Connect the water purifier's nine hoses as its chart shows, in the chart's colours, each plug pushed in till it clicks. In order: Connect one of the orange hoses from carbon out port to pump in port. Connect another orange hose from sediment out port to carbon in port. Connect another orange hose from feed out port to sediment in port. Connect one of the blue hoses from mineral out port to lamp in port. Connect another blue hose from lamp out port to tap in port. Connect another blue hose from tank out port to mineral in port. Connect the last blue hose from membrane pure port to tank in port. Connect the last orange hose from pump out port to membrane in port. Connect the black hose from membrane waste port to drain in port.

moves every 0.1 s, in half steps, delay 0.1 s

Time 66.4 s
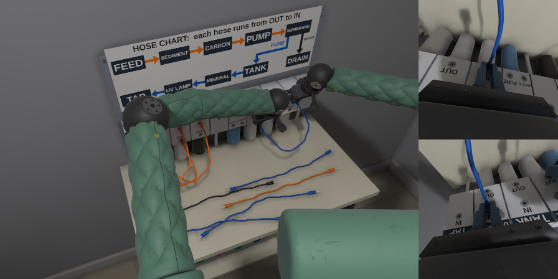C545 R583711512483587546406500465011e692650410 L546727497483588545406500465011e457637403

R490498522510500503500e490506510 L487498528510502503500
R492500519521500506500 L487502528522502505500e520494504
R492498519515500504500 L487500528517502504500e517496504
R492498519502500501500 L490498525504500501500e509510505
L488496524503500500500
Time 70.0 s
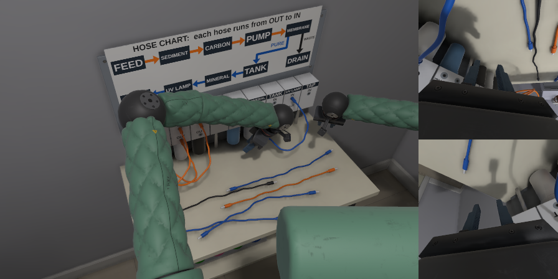C545 R617734493519587546408500538037e707659396 L531734465453587517467501406037e455632401

R524556470500532500500 L480534448500462500500
R517550473500532500500 L480534448500464500500
R509544474500532500500e480508525 L480534448498462499500
R503538474501532498500 L479536450498462499500
R496532476500532497500 L479536450500462500500
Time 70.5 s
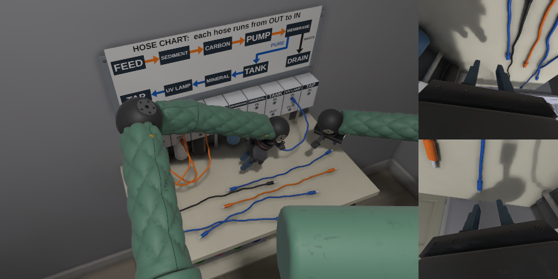C545 R621748486532586539424499565037e705663399 L526744452450587499503500400037e452638402

R492528478498530499500 L482534449500464500500
R489520481500528500500 L485528455500468500500
R488514483500526500500 L487524462500472500500
R490508487500518500500 L491518470500480500500e502522504
R493504489500512500500e483502517 L492512478500486500500
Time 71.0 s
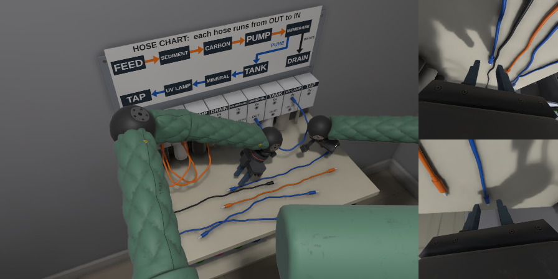C545 R619754482541586529442500581037e699665405 L522752441452587485531501405037e447644402

R498500493 L497502487
R497496497500502500500
hold
hold
R503500500500500500489 L484512500498496499487
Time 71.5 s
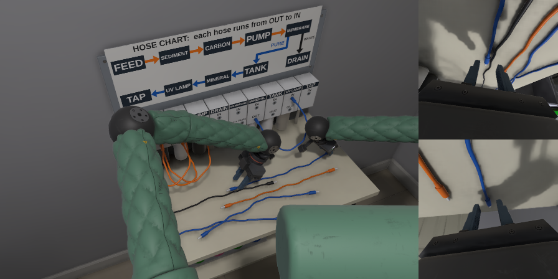C545 R618755482542586528444500583037e698664406 L522753440453587484534500406037e447644402

R509502502 L472526500498494499500
R509504505 L476526498
R509504505 L492512501
R510504503500502500500 L494504513
R509504502 L492502522
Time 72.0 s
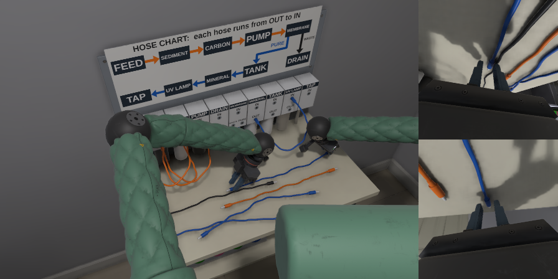C545 R621757483542587527445500583026e699665405 L518758441454587482536500407024e444647402

R503510503 L492506517
R500516500 L495510503
R497514497 L497508497
R498506499 L500502497
R500500497
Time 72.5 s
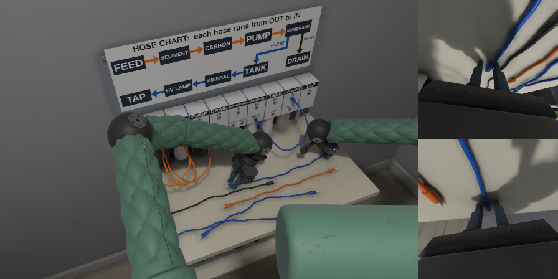C545 R621761484542587527445500584026e698667406 L516761444454587482536500407024e445649402

R500498497500500500474 L500498497500500500476
hold
hold
hold
hold
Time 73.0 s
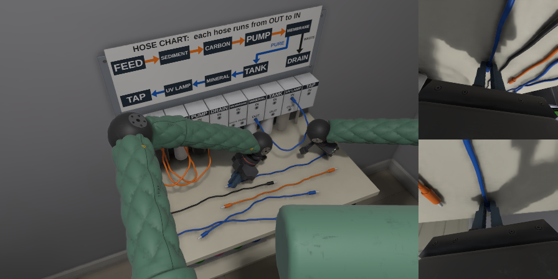C545 R621761484542587528445500584011e698667406 L517761444453587482536500407011e445649402

hold
R501482498500498500500 L499480502503504500500
R501468498500492500500 L501460506504508501500
R501458498500486500500 L503438515506516502500
R503458500500478500500 L507428523509522502500
R503460503500474500500 L512420536513528503500
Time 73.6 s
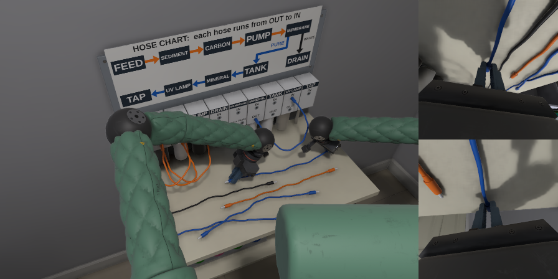C545 R622755484539587531439500579011e702665402 L517751447451587489527503404011e445641401

R502462507500472500500 L517416542515532504500
R501462511502470501500e511488486 L526422541513534503500e526452493
R501462514502470501500 L531426541514536501500e528458494
R496456517500470500500 L539432537514536499500e527466496
R492452522500472500500 L545440534514534499500
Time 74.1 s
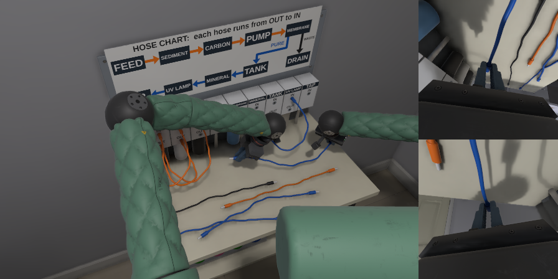C545 R623745487529587540419500559011e707662396 L524731458450585516496516401011e450626398

R491452526500472500500 L552448532513534497500
R493448531500472500500 L557452531513534497500
R492446532500472500500 L562456532514536496500
R491446534502472501500 L564458532512536494500
R491444536503472500500 L565462534512534494500
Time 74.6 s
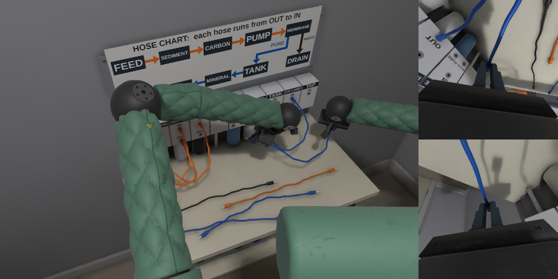C545 R621732496517587546406500535011e709659393 L540718468462583541465528411011e456619397

R492444535501472498500 L565464540512534494500
R492446535500472500500 L566468546512534492500e525512510
R492446535502472501500e491484508 L565472550510536490500e521518512
R489452530502472501500 L564482552510536490500
R484458526500470500500 L564492554512534489500
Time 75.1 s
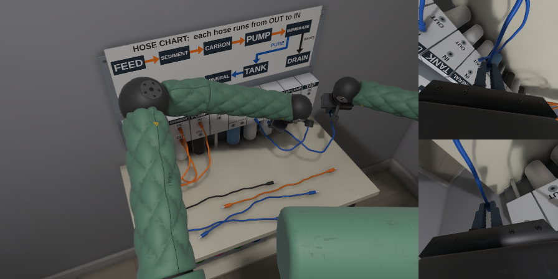C545 R619718506504586550400499509011e709655393 L559710481484580558440539430011e460620398

R477466522500470500500 L563508556513534487500
R472474519500472500500 L560522556511534486500
R464482512501472498500 L559536558511534486500
R462488508501472498500 L557548557509534486500
R462494503500474500500 L551550549507530488500e525580526
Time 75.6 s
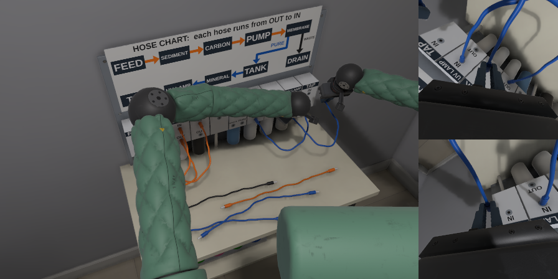C545 R612711512490586549402500481011e706654396 L576716497513574566427552456011e463636404

R466496501500480503500 L540546540506524489500e526572521
R474496497502486501500 L529536528503518493500e523560516
R481498495500490500500 L519526518502512494500
R488496496500494500500 L509512508
L500502500501502498500
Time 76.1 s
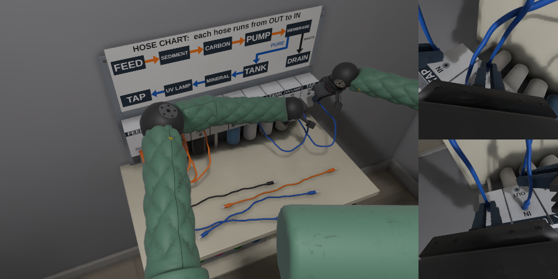C545 R605712513482586547406499466011e705654398 L585726506530570565424559472011e466646407

hold
hold
hold
hold
R493496505 L497498503499500502500
R490496512501500498500 L497500507497500500500
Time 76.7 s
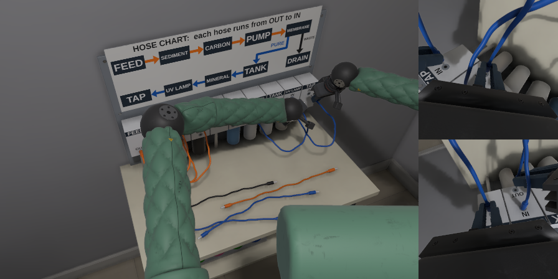C545 R605712513482586547406499466011e704654398 L585727507530570565424559472011e466646407

R490496515 L494498511
R491496514 L491498514500500500500
R491496514 L491496514
R492496517503500500500 L492498517502498501500
R491498521 L491500521
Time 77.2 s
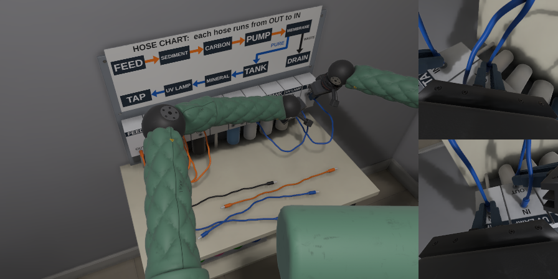C545 R603711517483587547406500465011e701653402 L584727510530571564424558472011e467648407

R490498525504500501500 L489500527504498501500
R490498525502500501500 L490500528501500498500
R490498528500500500500 L490498528500502497500
R490500528510500503500e488500511 L492500529507496501500
R490502528522502508500 L490502531517490504500
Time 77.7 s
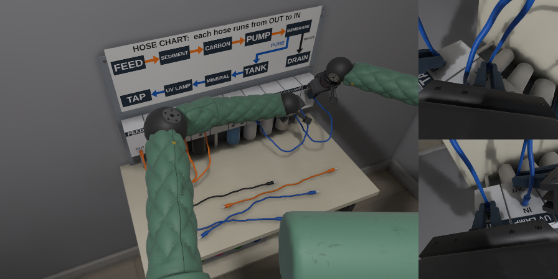C545 R602711518484588544406500465011e699652404 L583727511531572562424558471011e468649408

R493500525516502505500 L493502528513494503500e525506505
R492498522504500501500 L490500528503500500500e516506503
R490498522503500500500 L487500528501502498500
hold
hold
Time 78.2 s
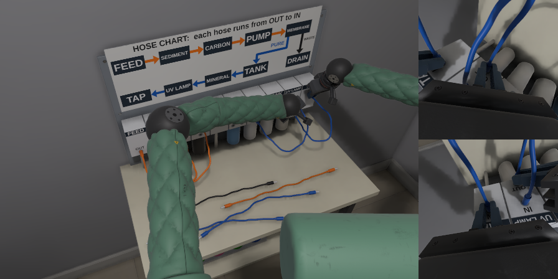C545 R602711519483587547406500465011e698652404 L583727512530571564424558472011e469648408

hold
R491498521507500503500 L489500530501500498500
L488500531498500499500
R490498522 L488500534509494502500
L488502534517490504500
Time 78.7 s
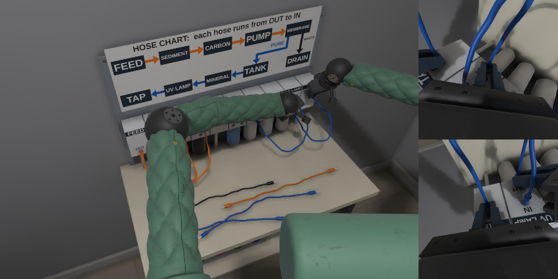C545 R602711519483587547406500465011e698652404 L583727512531572562424558471011e469648408

L489502532512494502500
L488500531503498500500
hold
hold
hold
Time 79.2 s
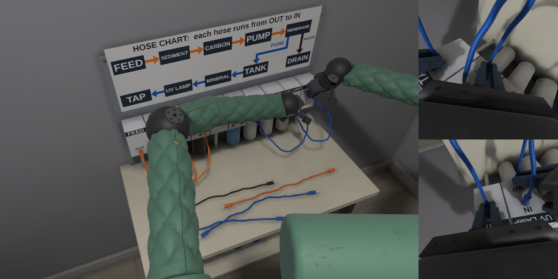C545 R602711519483587547406500465011e698652405 L583727512530571564424558471011e469648408

R495498509506500502500 L494500513504498501500
R500496497503500500500 L500498497501500498500
R499496494 L501498493
L498498493500500500500
R497496497502500501500 L497498495
